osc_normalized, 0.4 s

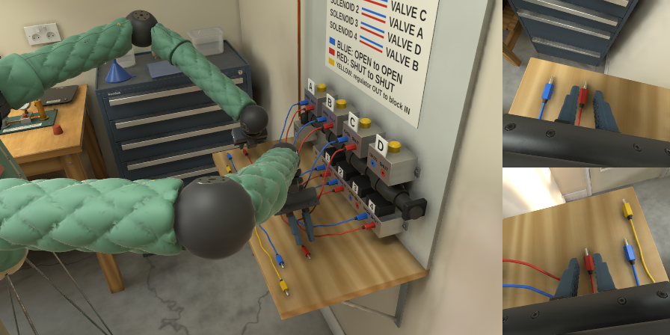R 820 -216 43, 2 -64 -76, -100 -2 -1, 23. L 813 302 44, 0 64 -77, 100 0 0, 23. Base. Camera 519 -927 757, 20 82 -54, 96 -29 -7

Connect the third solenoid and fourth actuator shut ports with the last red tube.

[0.005, 0.001, -0.062, 0.000, 0.013, -0.014, 0.57, -0.002, -0.005, -0.066, 0.000, 0.001, 0.007, 0.58, 0.000, 0.000, 0.000]
